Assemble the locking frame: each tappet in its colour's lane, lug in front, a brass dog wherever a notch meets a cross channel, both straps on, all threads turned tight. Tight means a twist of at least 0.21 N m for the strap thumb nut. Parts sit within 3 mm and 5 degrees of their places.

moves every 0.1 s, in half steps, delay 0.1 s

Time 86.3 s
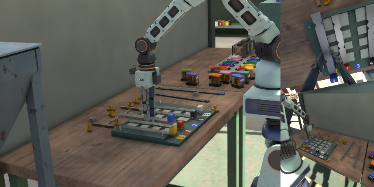C517 R498646655499600501550500586029e560520626

R553494579500500498500
R551498579e506488534
R551502577
R544516566
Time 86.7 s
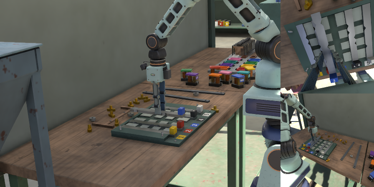C517 R510646673500600500550500587029e562516635

R533530546
R517532525
R507524510
R504512502
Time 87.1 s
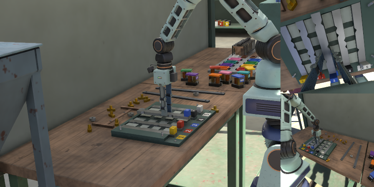C517 R516653682500600500550500586029e560517642

hold
hold
R500494498
hold
hold
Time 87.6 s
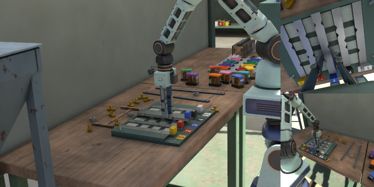C517 R516654681500600501550499586029e559518642

R500498500
R500502500
R500508500
R502512500
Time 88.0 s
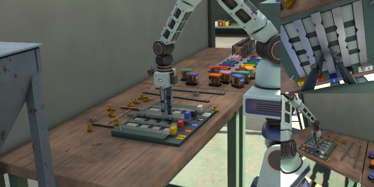C517 R516655681500600501550499586029e558518642

R502512498
R498506500
R494502502
R494502504500498502510
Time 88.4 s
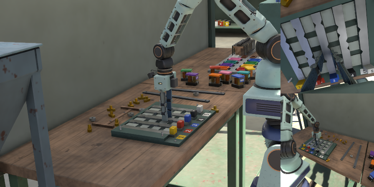C517 R515658682500600501550499587029e556520643

R498500502500498502509
hold
hold
hold
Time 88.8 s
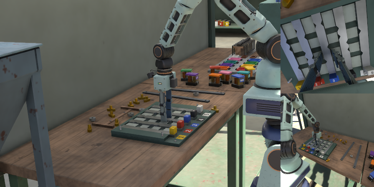C517 R515658682499600501549500587039e556520644

hold
hold
hold
R500502498
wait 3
R498482506
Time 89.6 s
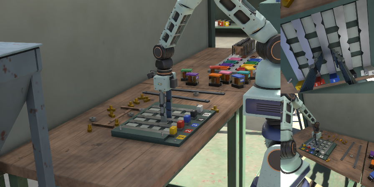C517 R515659682499600501549500587039e556520643

R493468516
R481470545502502500500
R469480578502504500491
R458490599500504502500
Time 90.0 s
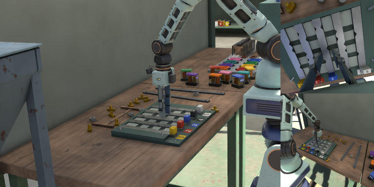C517 R513654686499600501550499587039e557519644

R456498605500504504500e465536550
R456500607502506504500
R454500609504506504500
R454500611504506504500
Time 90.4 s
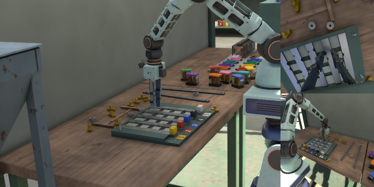C517 R504652709498600502553499585030e550527656

R454500611502506504500
R454500609502506504500
R454500609504506506500
R456500605504504506500
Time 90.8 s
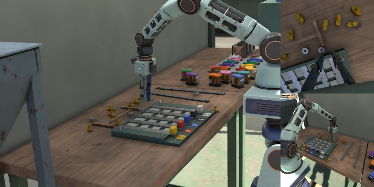C517 R494652733497600504557499582030e544539671

R458500599502504504500
R463504584502504504500
R470508568
R479510545
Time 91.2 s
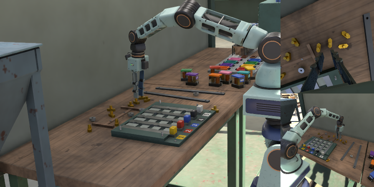C517 R485653755495600505560499580030e542556687

R488512527
R495508512
hold
hold
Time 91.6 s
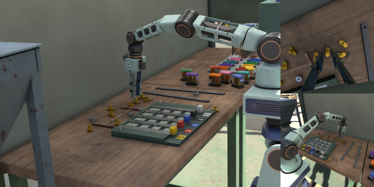C517 R482655762494600506560499580030e543564694

hold
R498514500
R498524500500500502491
R500526500
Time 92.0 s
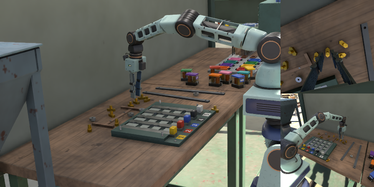C517 R482657762494600506560499580029e543565694

R500518500
R500510498
hold
hold
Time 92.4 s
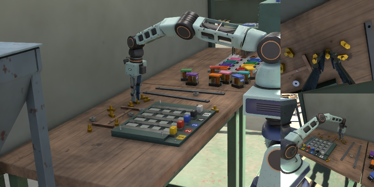C517 R482660762493600506560499580021e542566694

R500500500500500500480
hold
hold
hold
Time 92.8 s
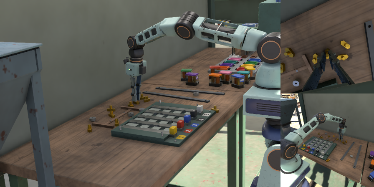C517 R482660762493600506560499580012e542566694

hold
hold
R500482500
R502464496500502498500
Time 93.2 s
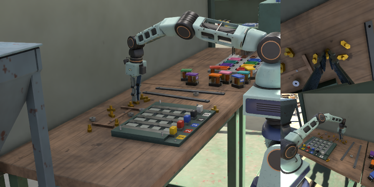C517 R482660762493600506560499580012e542566694

R508450473500512498500e494454462
R517450447500526498500
R527466418498542498500
R534486400494556496500
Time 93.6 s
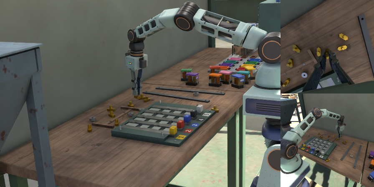C517 R484650754494600507570499571012e541556686

R536498394494564496500
R536500394494566496500
R538500394492564498500e503460414
R536498396492564498500
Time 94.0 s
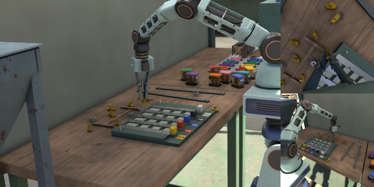C517 R492650730497600504595501530012e541542666

R534500400492562498500
R532500404494556500500
R527502420496544500500
R520506437496532500500
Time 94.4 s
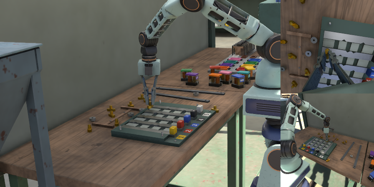C517 R500650708497600501599503486012e544533649

R514512459496518500500
R509512475
R503508490
hold
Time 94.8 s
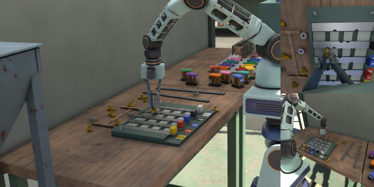C517 R503652700496600500597503474012e547531643

hold
hold
R500508500
R500514502
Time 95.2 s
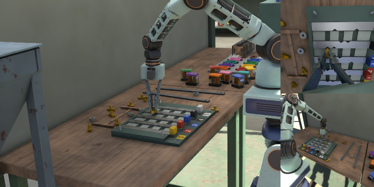C517 R502652700496600499597503475012e546531643

R502512504502500498500
R502504504504500498500
R500504498512500493500
R498510494517500489500
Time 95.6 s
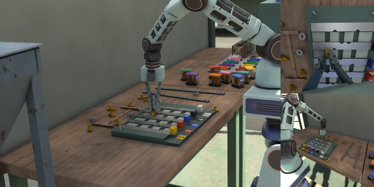C517 R503654701498600502597502474012e545532642

R498514494514500493500
R500514498506500498510
R502508502
hold
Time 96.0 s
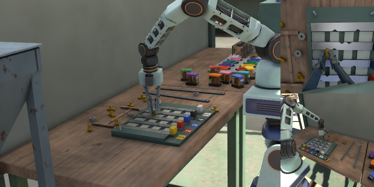C517 R502657700503599510597500475018e543536636

hold
hold
hold
R500480500e506494494
R496462506e510488495
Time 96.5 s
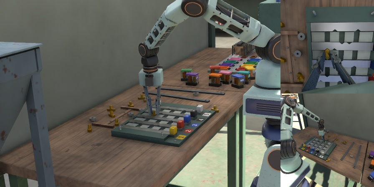C517 R502657700503599510597500475022e543536636

R482460531500494500500e499496518
R464470564500488500508e485512545
R451486589498478500500e474528572
R446496601498468500500e473540586
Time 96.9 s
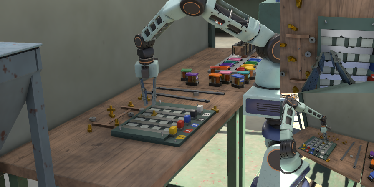C517 R497649710502599510598500481027e543536640

R442500606500464502500
R442500606500462502500
R442500606500462502500
R446504601500466502500
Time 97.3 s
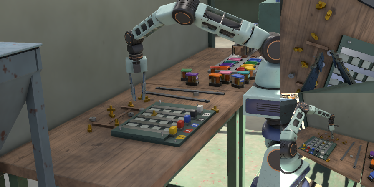C517 R484649733500600509600499509030e537547660

R455512583500474502500
R464520564502482502500
R480526535
R493528510
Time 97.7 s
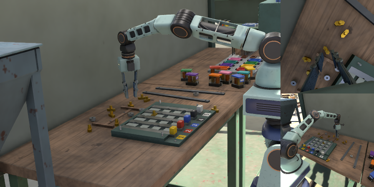C517 R476652750499600509597498526030e537563681

R498516498
R498506498
hold
hold
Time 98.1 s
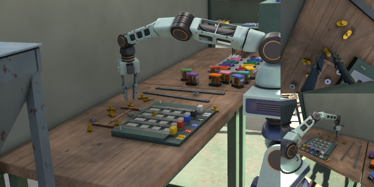C517 R475655750498600510597499526030e537565682

R500512500
R500524498500498500491
R500528500
R500520500
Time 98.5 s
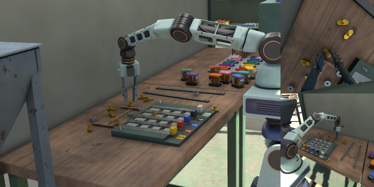C517 R475658750498600509596499527028e536567683

R500510500
hold
hold
R500500500500502500479
hold
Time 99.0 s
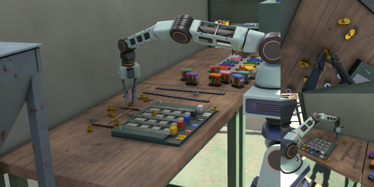C517 R475660750498600510596499526021e536568683

hold
hold
hold
hold
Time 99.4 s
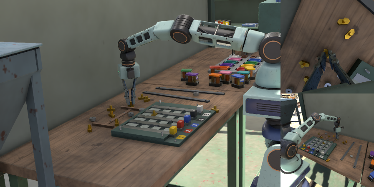C517 R475660750498600510597499526012e536568683

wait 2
R500484500
R502464498
R509442487500504502500
R518432471500512502500e501436450
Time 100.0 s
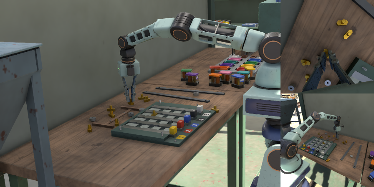C517 R475655749498600510597499525012e537566682

R535446444502528500500e499426418
R549470421504542500500
R559488410506548500500
R561498406506550498500
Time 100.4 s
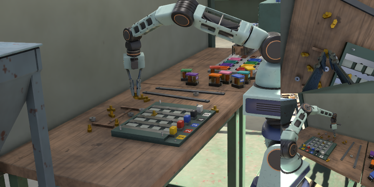C517 R484646736498599512600502502012e537549666

R561500406504550498500
R561500408504550498500e518472399
R561500408506552498500
R559500408506550498500
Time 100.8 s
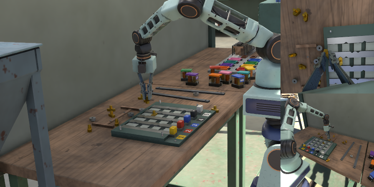C517 R499645713504599516592503460012e542537637

R557502411504548496500
R553506419504544496500
R542516435502532496500
R531524452502522498500e508514457
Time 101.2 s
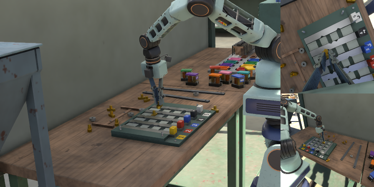C517 R510646697510598517576504435012e547535623

R516528473500512498500
R505524488500504500500
R502514498
hold
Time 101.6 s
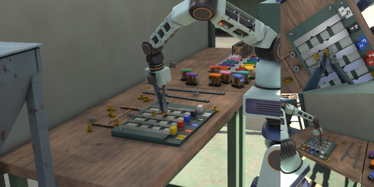C517 R513652691512598517571504430012e548538617

hold
hold
R498502498
R496504498500502500500
R498508500
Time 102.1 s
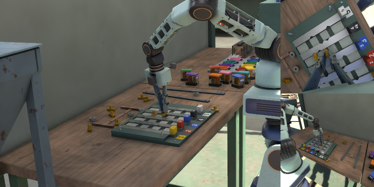C517 R513652691511598517571504430012e548538617

R500510500
R500508498498500500500
R498504496496500502500
R500504502488500507500
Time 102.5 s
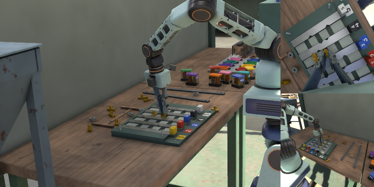C517 R512654691512598516571503429012e547539618

R502506504483500511500
R502512504486500507500
R500514502496500502510
R498510500
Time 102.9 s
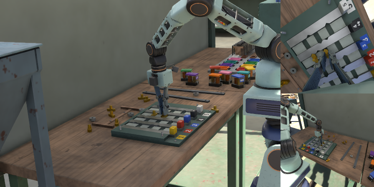C517 R513656692506600507570500429012e546535626

R500502500500500500500
hold
hold
hold
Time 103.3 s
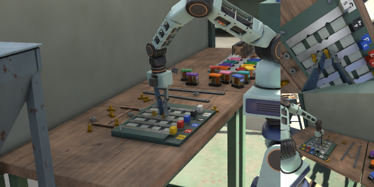C517 R513657692506600507570500429022e546536626

R500484502
R498466508
R492462537
R484468571498498502508
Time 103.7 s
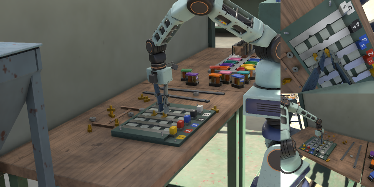C517 R512651695506600507570501429022e547534628

R478482595e472518566
R474494608498498502500e467530578
R474500612498498502500e469534588
R476500612496498504500e475536594
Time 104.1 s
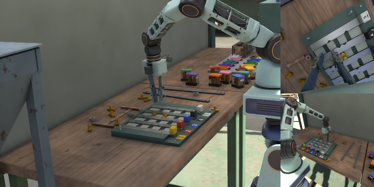C517 R507649715505600505571500430030e542537640

R474500612
R474500612498498504500
R474500610498498504500
R476500610498498506500
